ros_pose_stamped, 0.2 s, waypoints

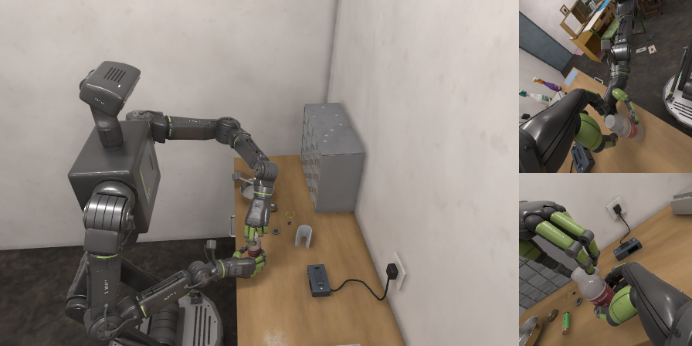R 416 -69 68, 42 85 -33, 89 -45 -1, 40, tips 15 19 124, 20 74 125, 4 74 125, -12 72 121, -28 72 109. L 423 -66 148, 6 -3 -100, 40 92 -1, 45, tips 16 -17 124, 24 -77 126, 6 -77 126, -10 -40 66, -22 -39 59. Camera 390 -919 1074, 5 79 -61, 100 -7 -1
right_pose: {position: {x: 0.4165, y: -0.0689, z: 0.0681}, orientation: {x: -0.695, y: -0.425, z: -0.490, w: 0.309}}
right_gripper: {position: 0.0403}
right_thumb: {thumb_x: 0.0146, thumb_y: 0.0190, thumb_z: 0.1241}
right_index: {index_x: 0.0204, index_y: 0.0742, index_z: 0.1250}
right_middle: {middle_x: 0.0041, middle_y: 0.0744, middle_z: 0.1249}
right_ring: {ring_x: -0.0118, ring_y: 0.0719, ring_z: 0.1214}
right_little: {little_x: -0.0279, little_y: 0.0722, little_z: 0.1092}
left_pose: {position: {x: 0.4233, y: -0.0665, z: 0.1479}, orientation: {x: 0.203, y: 0.979, z: -0.010, w: 0.032}}
left_gripper: {position: 0.0446}
left_thumb: {thumb_x: 0.0155, thumb_y: -0.0172, thumb_z: 0.1244}
left_index: {index_x: 0.0238, index_y: -0.0768, index_z: 0.1257}
left_middle: {middle_x: 0.0064, middle_y: -0.0768, middle_z: 0.1256}
left_ring: {ring_x: -0.0098, ring_y: -0.0402, ring_z: 0.0660}
left_little: {little_x: -0.0216, little_y: -0.0390, little_z: 0.0592}

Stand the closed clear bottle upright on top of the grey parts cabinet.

right_pose: {position: {x: 0.4164, y: -0.0694, z: 0.0672}, orientation: {x: -0.696, y: -0.425, z: -0.490, w: 0.309}}
right_gripper: {position: 0.0254}
right_thumb: {thumb_x: 0.0136, thumb_y: 0.0498, thumb_z: 0.1143}
right_index: {index_x: 0.0200, index_y: 0.0589, index_z: 0.1217}
right_middle: {middle_x: 0.0040, middle_y: 0.0655, middle_z: 0.1223}
right_ring: {ring_x: -0.0114, ring_y: 0.0673, ring_z: 0.1204}
right_little: {little_x: -0.0278, little_y: 0.0721, little_z: 0.1092}
left_pose: {position: {x: 0.4228, y: -0.0657, z: 0.1482}, orientation: {x: 0.203, y: 0.976, z: -0.022, w: 0.082}}
left_gripper: {position: 0.0450}
left_thumb: {thumb_x: 0.0154, thumb_y: -0.0172, thumb_z: 0.1243}
left_index: {index_x: 0.0238, index_y: -0.0766, index_z: 0.1257}
left_middle: {middle_x: 0.0064, middle_y: -0.0767, middle_z: 0.1256}
left_ring: {ring_x: -0.0098, ring_y: -0.0404, ring_z: 0.0659}
left_little: {little_x: -0.0215, little_y: -0.0391, little_z: 0.0584}
